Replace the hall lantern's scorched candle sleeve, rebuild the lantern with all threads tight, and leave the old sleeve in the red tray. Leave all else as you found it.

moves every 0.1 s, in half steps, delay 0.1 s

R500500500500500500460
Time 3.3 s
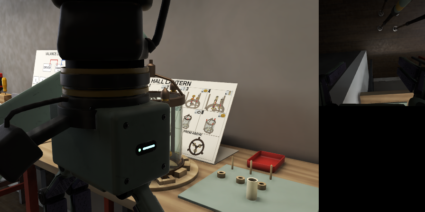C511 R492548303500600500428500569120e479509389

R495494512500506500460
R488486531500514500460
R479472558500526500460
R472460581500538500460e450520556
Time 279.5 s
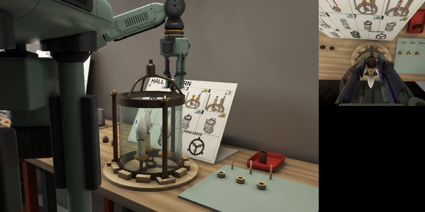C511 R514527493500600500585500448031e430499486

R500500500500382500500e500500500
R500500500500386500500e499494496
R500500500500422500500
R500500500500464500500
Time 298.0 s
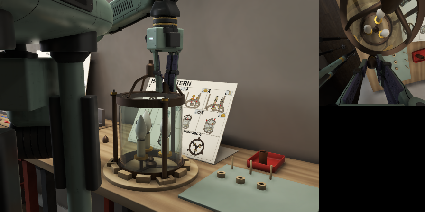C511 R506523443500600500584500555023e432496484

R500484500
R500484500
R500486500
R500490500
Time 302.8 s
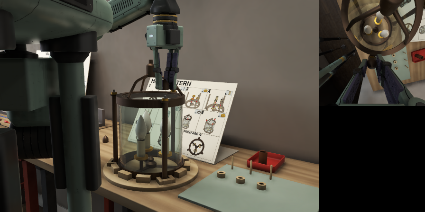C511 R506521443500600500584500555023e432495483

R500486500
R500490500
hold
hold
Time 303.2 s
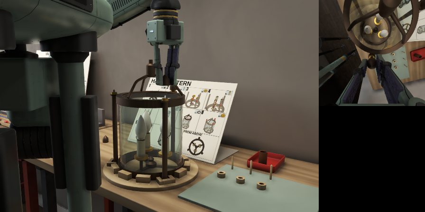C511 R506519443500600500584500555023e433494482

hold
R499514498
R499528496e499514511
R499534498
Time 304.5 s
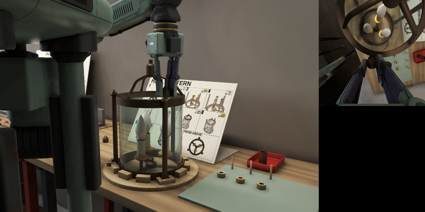C511 R506526443500600500584500555023e432497484

R500500500500616500500
R500500500500616500500e535540521
R500502500500618500500e513516509
R500502500498616501500e498500501
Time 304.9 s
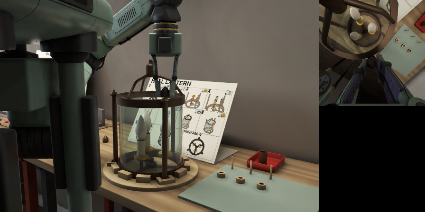C511 R506527443500600500599500484023e441507490

R501502502498618501500e503506503
R500502500500618500500e512516507
R500500500500616500500e512512505
R500500500500620500500e505506503
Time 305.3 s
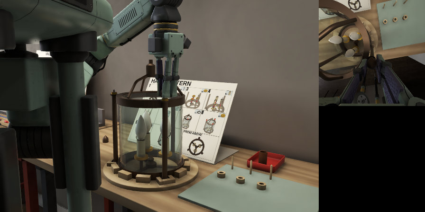C511 R506527443500600500556500417023e442508491

R500500500498618501500e501502502
R500502500498618501500e500500500
R500502500500616500500e500500500
R500500500500618500500e500502500
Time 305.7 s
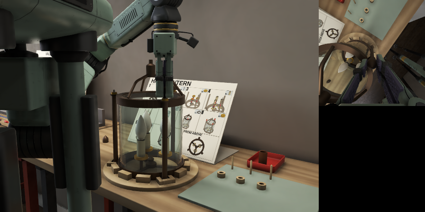C511 R506527443500600500475500403023e443509491

R500500500500618500500e500502500
R500500500500620500500e500500500
R500500500500620500500e498500501
R500500500500618500500e500500500
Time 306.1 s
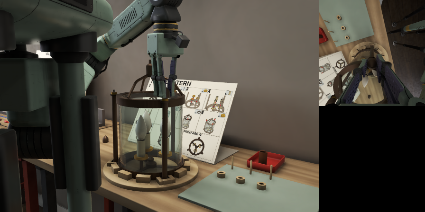C511 R506527443500600500411500454023e443509491

R500500500500618500500e500500500
R500502500500618500500e500500500
R500500500500616500500e500498500
R500500500500618500500e500500500
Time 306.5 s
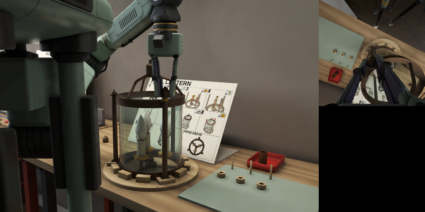C511 R506527443500600500406500535023e443509491

R500500500500618500500e500500500
R500500500500618500500e500500500
R500500500500616500500e498500501
R500502500500608500500e498500501
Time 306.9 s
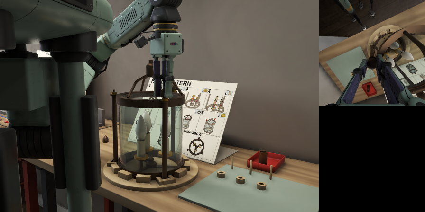C511 R506527443500600500464500593023e443509491

R500500500500570500500e499498498
R500500500500528500500
hold
hold
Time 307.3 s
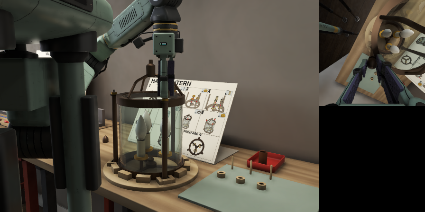C511 R506527443500600500515500599023e443509491

R500502500500500500510
R500502500500500500508
hold
hold
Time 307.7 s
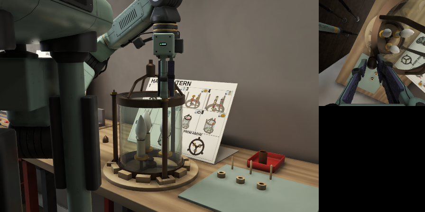C511 R506527443500600500515500599030e443509491

R500500500500492500500
R500498500500454500500
R500498500500412500500e450444473
R500498500500388500500
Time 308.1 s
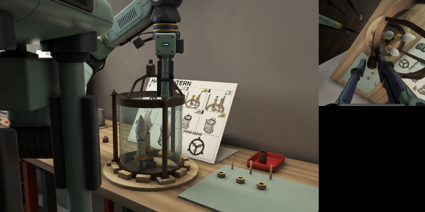C511 R506527443500600500493500600031e441507490

R500500500500386500500e458454471
R501500502500384500500e484482488
R501498502500382500500e498498499
R501498502500382500500e501502502
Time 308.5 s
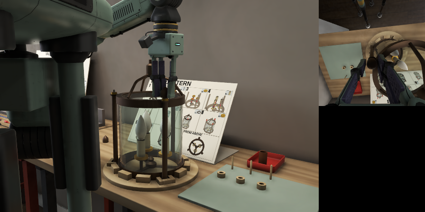C511 R506527443500600500422500563031e433497485

R500500500500382500500e501502502
R500500500500382500500e501502502
R500500500500382500500e502502501
R500500500500384500500e502504501
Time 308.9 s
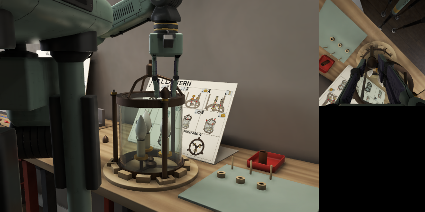C511 R506527443500600500401500484031e433498485

R500500500500384500500e502502501
R500500500502382499500e502502501
R500500500502384499500e502502501
R500500500500384500500e501502502
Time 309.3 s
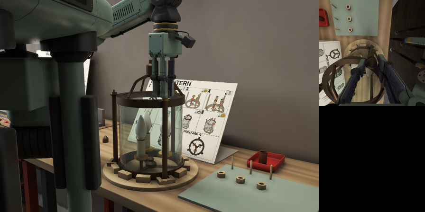C511 R506527443500600500446500416031e433498485

R500500500500384500500e501502502
R500500500500384500500e500500500
R500500500500382500500e494494495
R500500500500384500500e494494495
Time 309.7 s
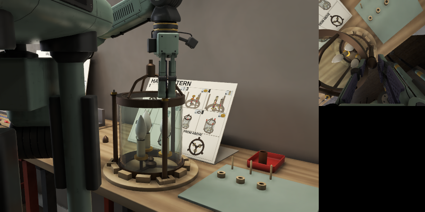C511 R506527443500600500526500404031e434498485

R500500500500384500500e498498499
R500500500500382500500e501502502
R500500500500382500500e501502502
R500500500500384500500e502502501
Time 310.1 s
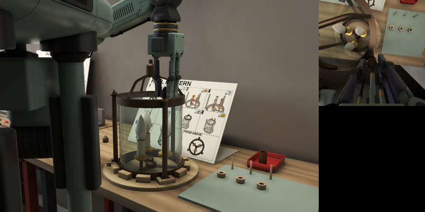C511 R506527443500600500589500454031e433497485

R500500500500380500500e502502501
R500500500500384500500e489486491
R500500500500390500500e479472479
R499500498500430500500
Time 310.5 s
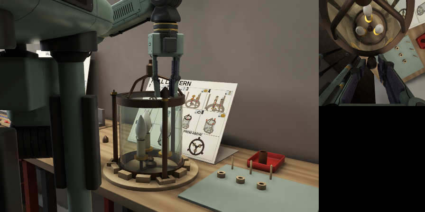C511 R506527443500600500593500536031e432497484

R499500498500474500500
hold
R501500502500500500500
hold
hold
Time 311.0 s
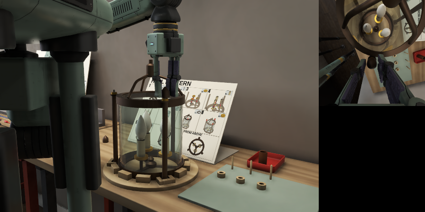C511 R506527443500600500584500555031e429493482

R500500500500500500488
hold
hold
hold
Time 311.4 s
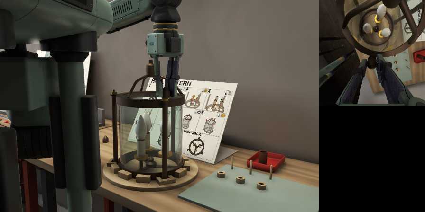C511 R506527443500600500584500555024e429493482

hold
R500500500500500500495
R500500500500526500500e515520514
R500500500500570500500
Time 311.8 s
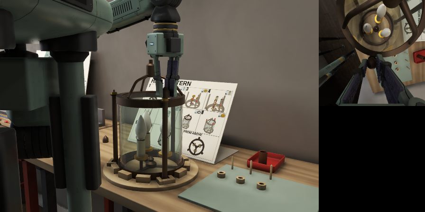C511 R506527443500600500584500554023e429493482

R500500500500604500500e557564544
R500500500500614500500
R500500500498616501500e555558530
R500500500498614501500e531534514
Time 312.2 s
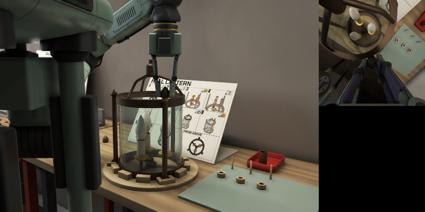C511 R506527443500600500599500484023e439504489

R500500500500616500500e512512505
R500500500500618500500e502500499
R500500500500618500500e500498500
R500500500500616500500e500500500
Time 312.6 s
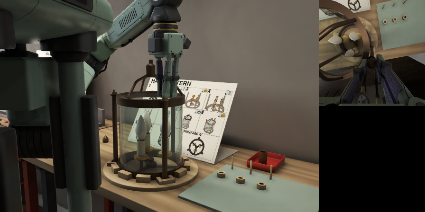C511 R506527443500600500555500416023e443509491

R500500500500618500500e500500500
R500500500500616500500e499500498
R500500500500618500500e499498498
R500500500500616500500e500500500
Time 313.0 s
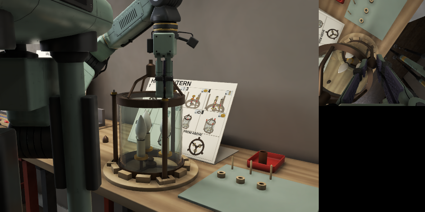C511 R506527443500600500475500403023e443509491

R498500501500618500500e500498500
R498500501500618500500e500500500
R498500501500618500500e499498498
R500500500501616502500e499498498
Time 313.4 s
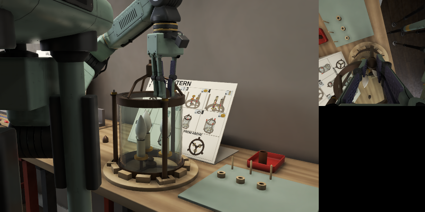C511 R506527443500600500411500454023e443509491

R501500502500618500500e500500500
R499500502500618500500e500500500
R499500502500618500500e500498500
R501500502500618500500e500498500
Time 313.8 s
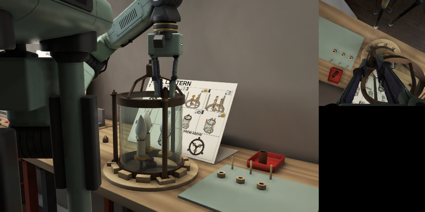C511 R506527443500600500406500535023e443509491

R501500502500618500500e500500500
R501500502502616499500e499498498
R501500502500616500500e500500500
R501500502500616500500e500500500
